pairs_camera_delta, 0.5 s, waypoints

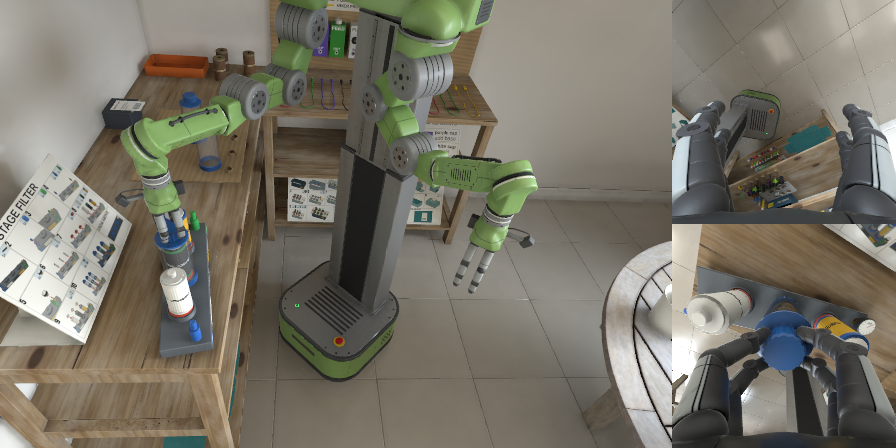R -403 16 1038, -7 73 68, -51 -61 60, 27, tips 18 -22 146, 18 21 145, -18 22 146, -18 -21 145. L 333 97 1025, -8 73 68, -52 55 -65, 126, tips 18 74 147, 18 -74 147, -18 -74 147, -18 74 147. Base. Camera 965, 8 -73 -68

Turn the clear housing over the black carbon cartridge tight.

R: position x=+0 y=-1 z=+0 rotation rx=-0.2 ry=+1.9 rz=+1.7 grip=+5 thumb thumb_x=+0 thumb_y=-3 thumb_z=+1 index index_x=+0 index_y=+2 index_z=+1 middle middle_x=+0 middle_y=+2 middle_z=+1 ring ring_x=+0 ring_y=-3 ring_z=+1 | L: position x=+0 y=+0 z=+0 | base forward=+0 left=+0 turn_left=+0.0
